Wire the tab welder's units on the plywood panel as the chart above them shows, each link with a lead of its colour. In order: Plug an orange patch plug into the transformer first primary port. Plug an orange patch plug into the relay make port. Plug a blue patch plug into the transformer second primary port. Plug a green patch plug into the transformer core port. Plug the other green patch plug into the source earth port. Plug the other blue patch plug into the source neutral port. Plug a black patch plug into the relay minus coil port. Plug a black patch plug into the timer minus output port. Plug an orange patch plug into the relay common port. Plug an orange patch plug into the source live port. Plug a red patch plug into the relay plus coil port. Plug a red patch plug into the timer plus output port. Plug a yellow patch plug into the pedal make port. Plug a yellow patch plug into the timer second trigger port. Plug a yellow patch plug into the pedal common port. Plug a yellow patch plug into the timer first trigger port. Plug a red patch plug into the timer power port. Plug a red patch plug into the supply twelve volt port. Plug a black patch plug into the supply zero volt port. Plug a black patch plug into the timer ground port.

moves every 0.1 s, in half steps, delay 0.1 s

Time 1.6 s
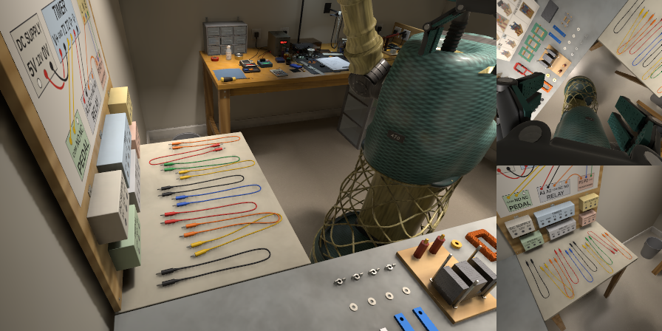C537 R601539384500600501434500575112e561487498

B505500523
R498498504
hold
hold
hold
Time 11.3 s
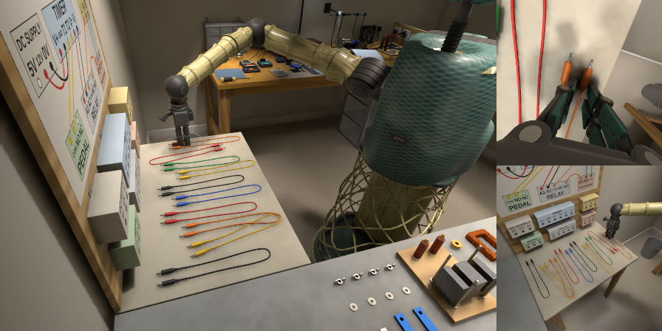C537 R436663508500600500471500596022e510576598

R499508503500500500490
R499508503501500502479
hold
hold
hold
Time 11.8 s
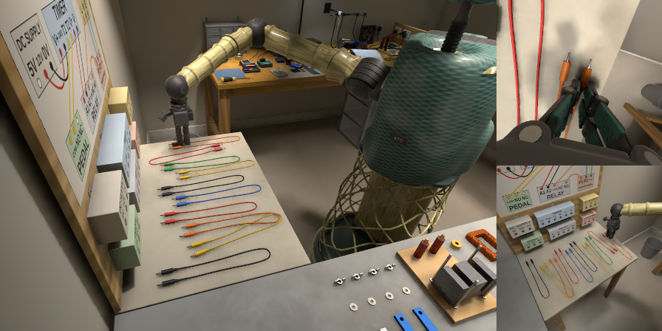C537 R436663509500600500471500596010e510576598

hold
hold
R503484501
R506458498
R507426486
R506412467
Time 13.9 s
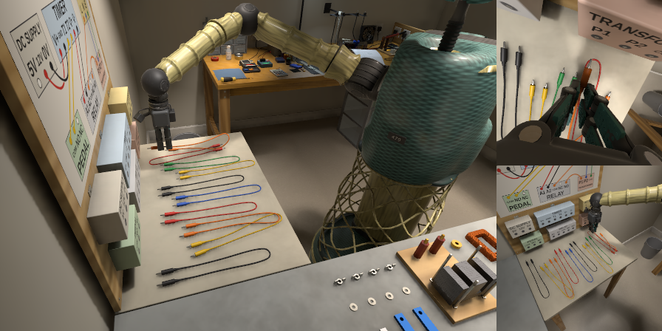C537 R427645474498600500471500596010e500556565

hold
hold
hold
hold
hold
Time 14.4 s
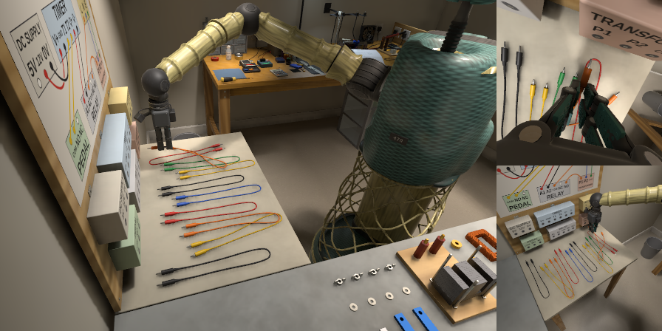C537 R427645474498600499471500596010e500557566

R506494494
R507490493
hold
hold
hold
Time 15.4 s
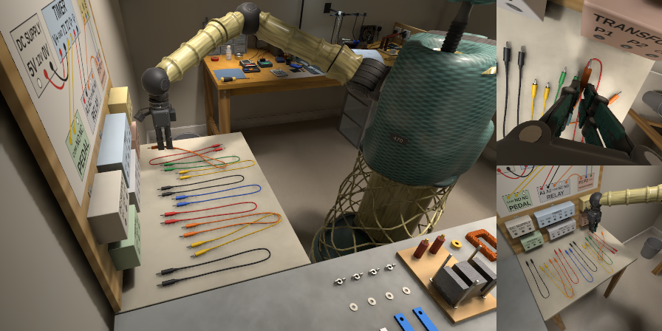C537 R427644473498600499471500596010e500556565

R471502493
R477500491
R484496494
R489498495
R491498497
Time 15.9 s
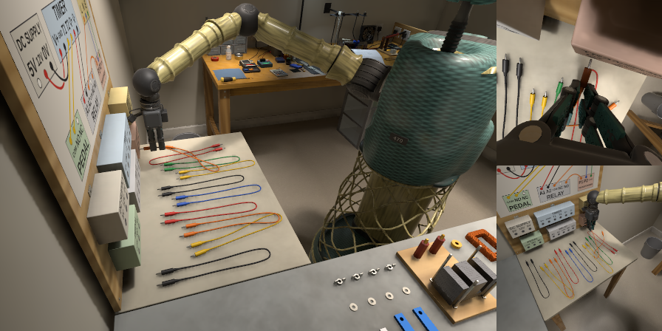C537 R420644471498600499471500596010e498557559

R491498497
R491498497499502503500
hold
hold
hold
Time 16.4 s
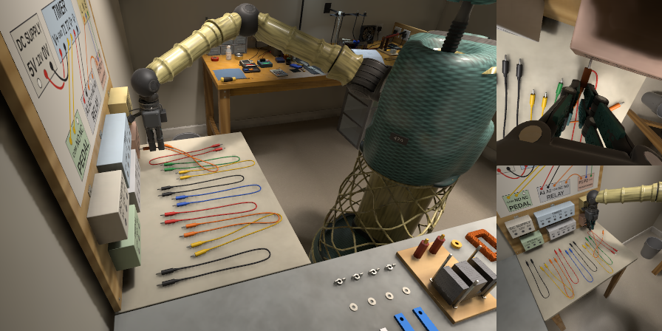C537 R420644471499600500471500596010e498557559

hold
hold
R492500498
R493500497
R495498496
R496496498
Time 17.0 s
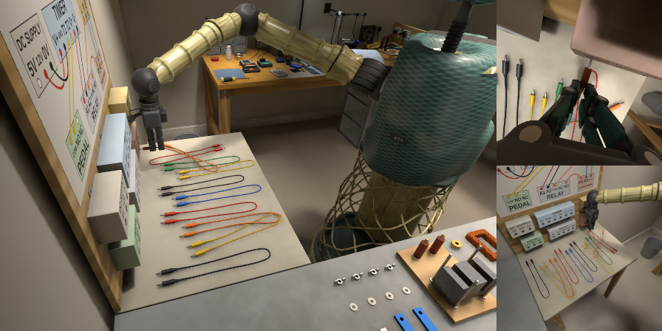C537 R420644471499600500471500596010e498556559

hold
R498500501
hold
R499500498499500503500
R496500498
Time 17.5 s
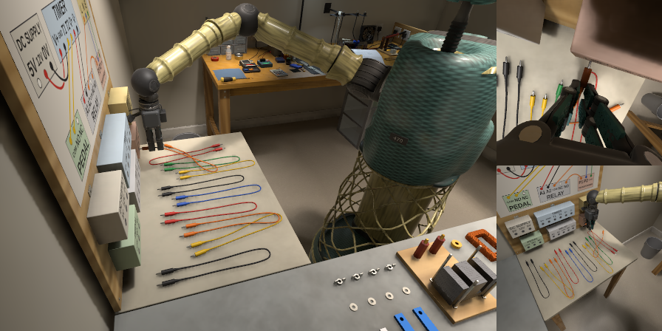C537 R420644471498600499471500596010e498556559

R496498498499500506500
hold
R496498498
R496498498498500504500
R496498498
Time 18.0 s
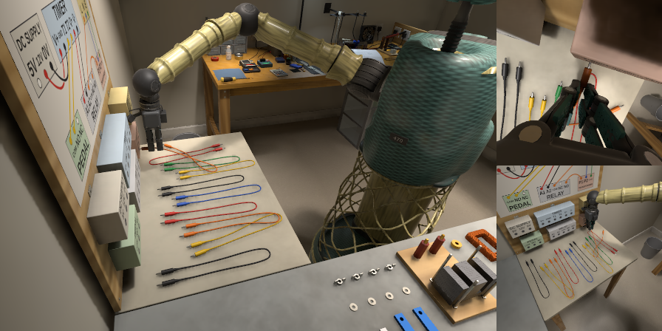C537 R419644471495600499471500596010e499556560

R496498498499500503500
R496498498501502504500
R495498496
hold
R493498497498500504500
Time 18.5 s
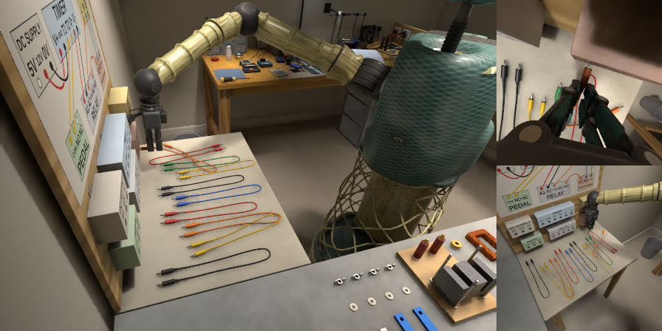C537 R419644471494600499471499596010e499556559

hold
hold
hold
R499500498500500500500
hold
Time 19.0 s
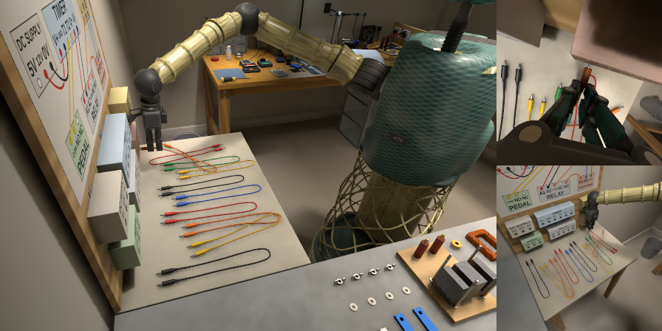C537 R419644471493600498471500596010e499556560

hold
hold
hold
R497500499501500497500
R496500501501500494500
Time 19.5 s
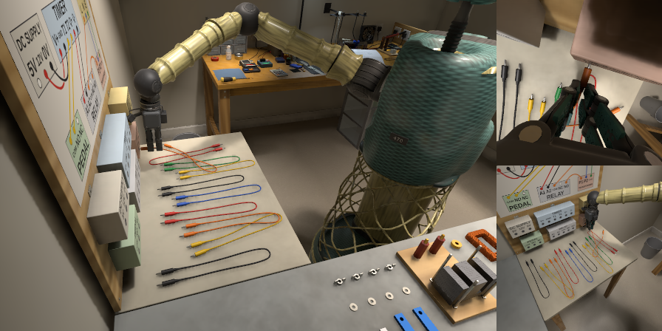C537 R419644471494600498471500596010e499556559

R492502498
R486504497
R482502495499502503500
R479502495
hold
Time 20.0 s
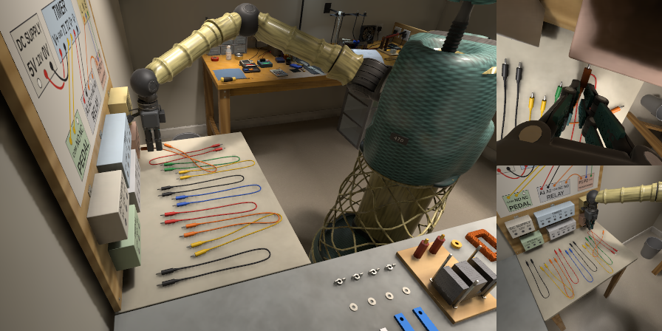C537 R418644471497600499471500596011e498556557

hold
hold
R484502498
R484504498
hold
R486504497
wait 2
R486500497
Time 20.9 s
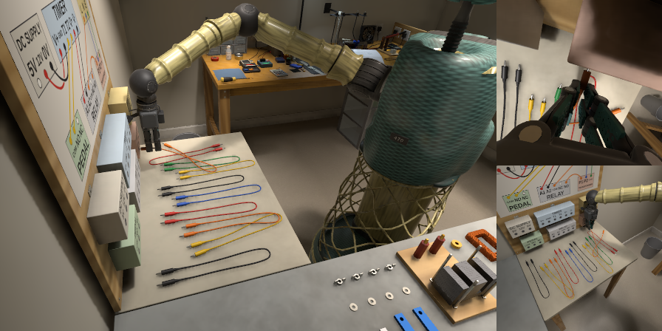C537 R418645470497600499471500596010e498556557

R486496497
hold
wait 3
R491500497
R491502497
hold
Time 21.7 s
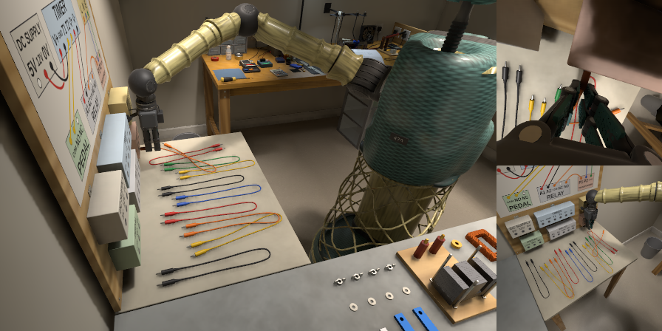C537 R417644470497600499471500596010e498556556

R491502497
R491502497499500503500
hold
hold
R490502500
R488502503
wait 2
R488506501498502511500
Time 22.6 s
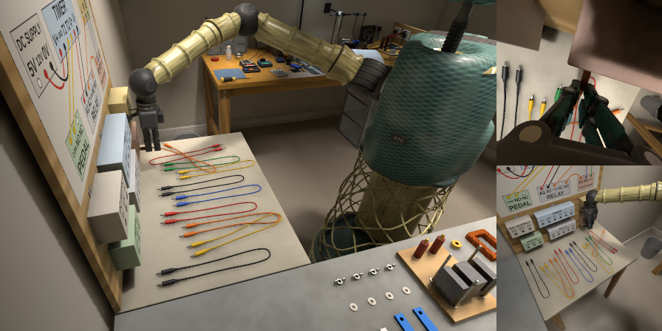C537 R417644470496600499470500595010e498556557

R488508496495502518500
hold
hold
hold
R488498501502502496500
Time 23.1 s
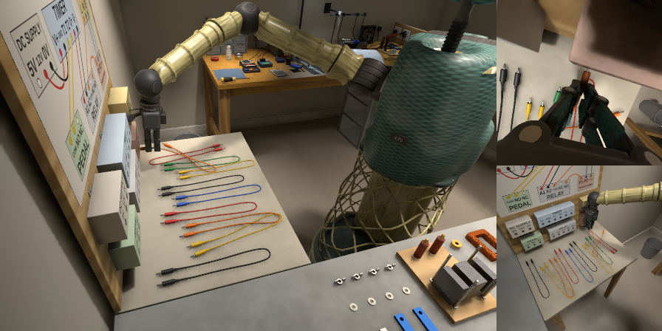C537 R417645470490599497470500595010e499555560

R490494500503502491500
R490494500503502493500
hold
hold
hold
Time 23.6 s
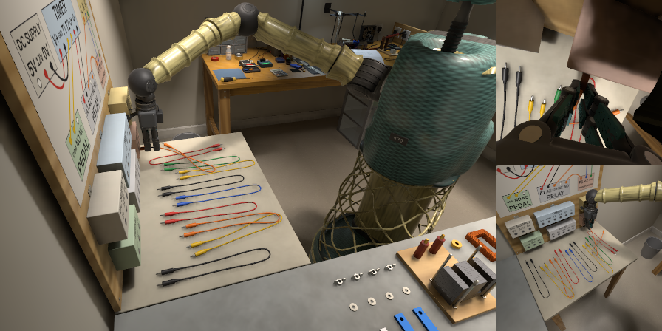C537 R416644470496600499470500595010e498556556

hold
R496508501496502515500e504504524
R496516501492502527500
R497512502493500519500
hold
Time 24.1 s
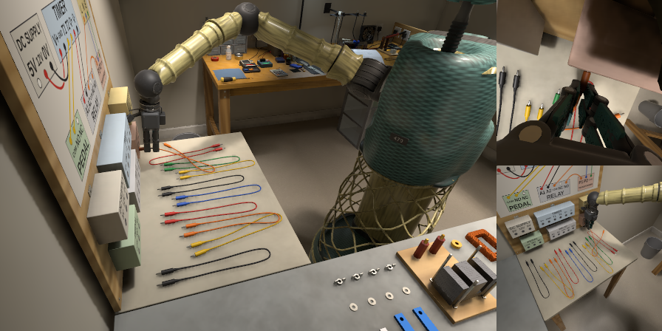C537 R416645470483598495470500595010e499556562

R496506501500502500500
hold
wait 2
R493506500
hold
hold
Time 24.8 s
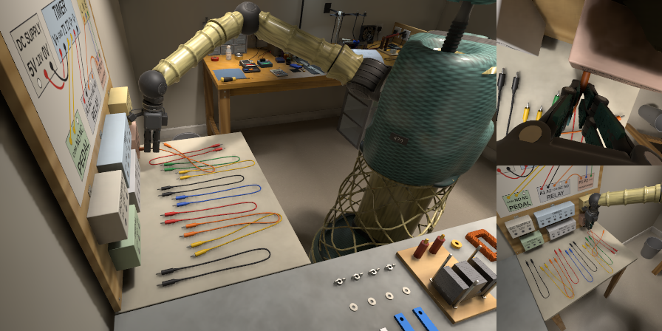C537 R416645470483598495470500596010e499556562

R496506501
R497506502500502500514
hold
R498506501
hold
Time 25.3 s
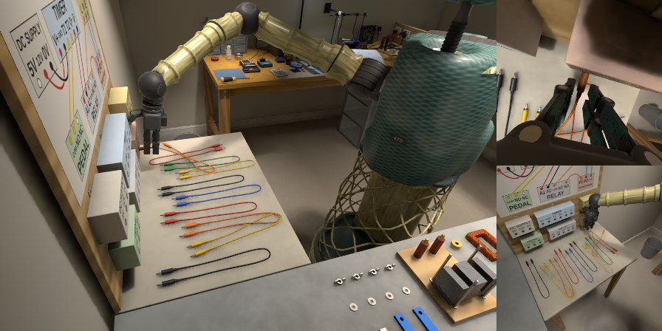C537 R415647470483598495471500596024e499556562

hold
hold
hold
hold
hold
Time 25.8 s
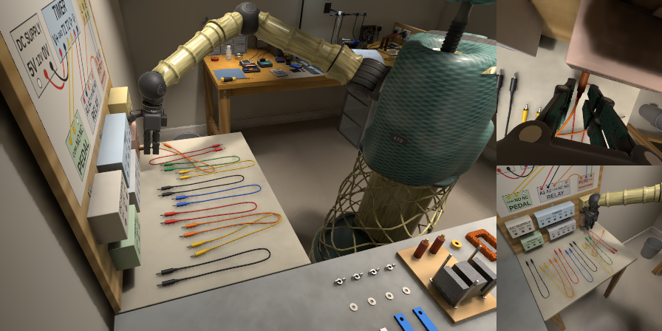C537 R416646470483598495471500596024e499556562

R507472500
R515448504
R534430518501500497500e519482538
R555432531502500496540e525488558
R574466552503498493540e528504577
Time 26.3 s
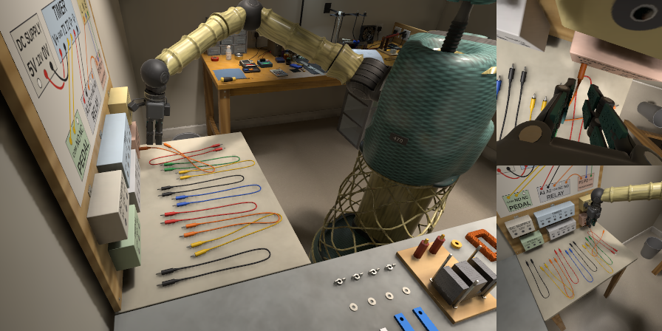C537 R423633474484599495471500596031e504552570

R584506571504498488540e529524589
R580534583504500485525e527546593
R570550585505500487500e526560591
R562558581505498487500e524568582
R553560571504498488500e522568568
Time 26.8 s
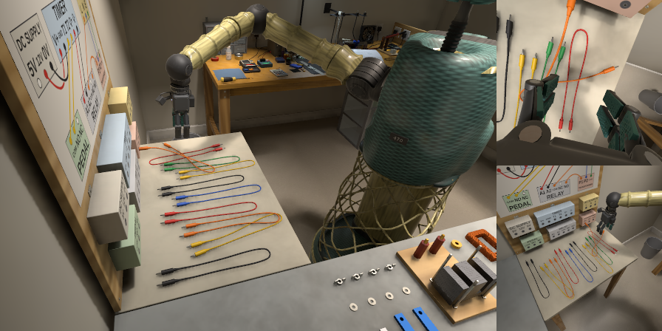C537 R443642495494600498470500595078e511565595

R536556546505500489500e511548538
R518548519504500492500
R506530506
hold
hold
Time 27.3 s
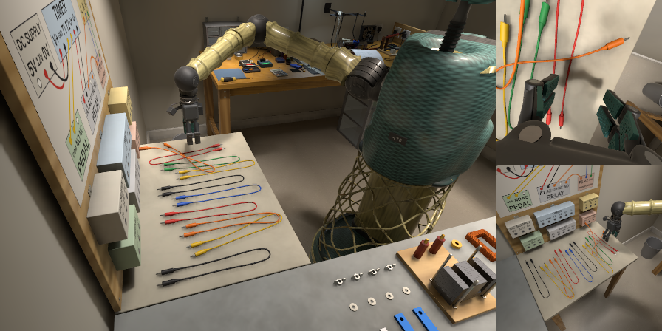C537 R447652502500600500470500595078e513572600

hold
hold
hold
hold
hold
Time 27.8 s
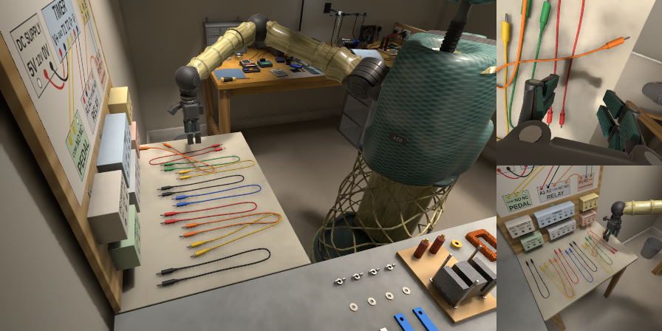C537 R448651501499600500470500595078e513572600

hold
hold
R498502501
R498500501
hold
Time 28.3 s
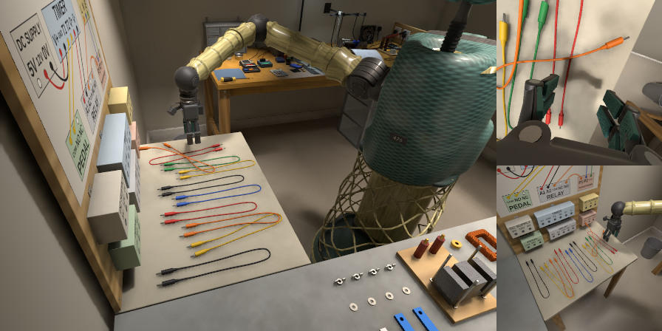C537 R447652502500600500470500595078e513572600

hold
R501498497500502500460
R491500497500514500460
R481500496500528500460
R469500494500542500467
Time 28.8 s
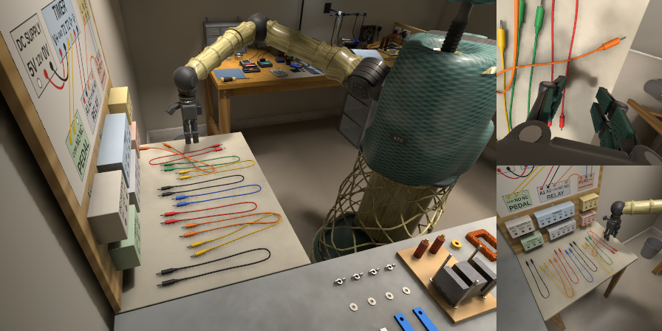C537 R445652501500600500480500598034e512570598

R461498493500552500500
R456498489500560500500e484476462
R453498488498564501500
R453502488498564501500
R454508490501560502500
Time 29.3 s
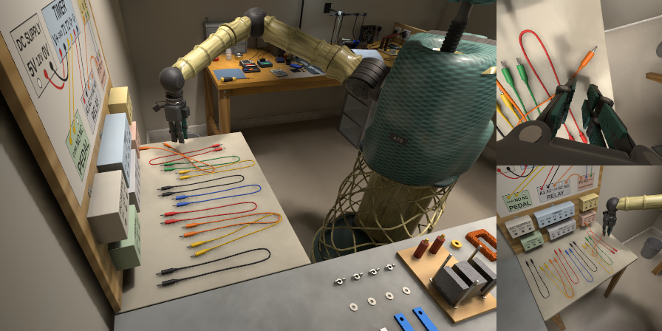C537 R432653499500600500536500593022e507563587

R467526494501542502500
R482540495499522503500e488510482
R494538499498508501500
R500528500
R503520501
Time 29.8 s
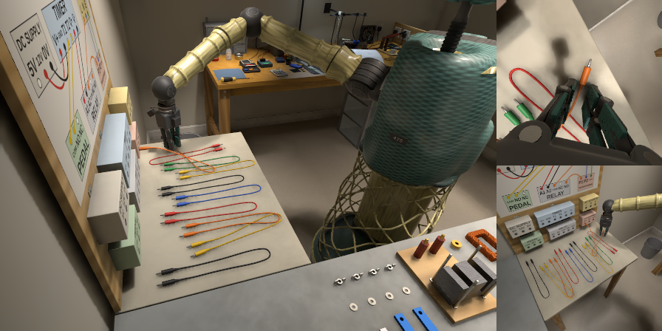C537 R427661498500600500555500584022e504563581

R504514499
R503506498
hold
hold
R502504499500500500478
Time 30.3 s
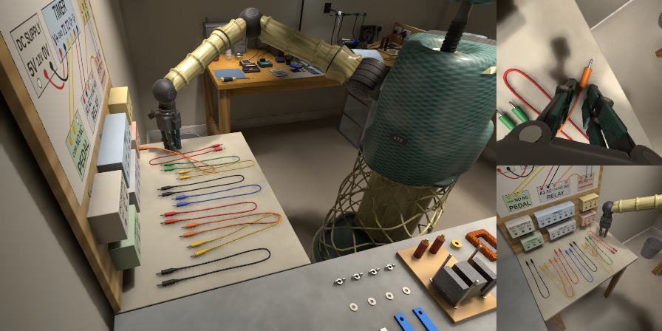C537 R427663498500600500554500584022e504563581

hold
hold
hold
hold
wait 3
R504480499500496500500
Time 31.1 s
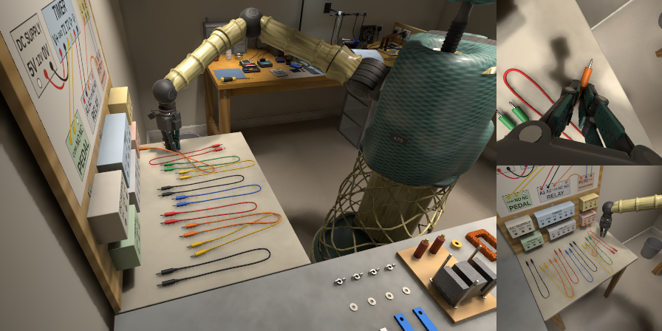C537 R427663498500600500554500584010e504563581

R507454496500488500500
R511428478501474502500e507482503
R517416454501460502500e504472488
R524428425503452501500e494468463
R532444401503450501500
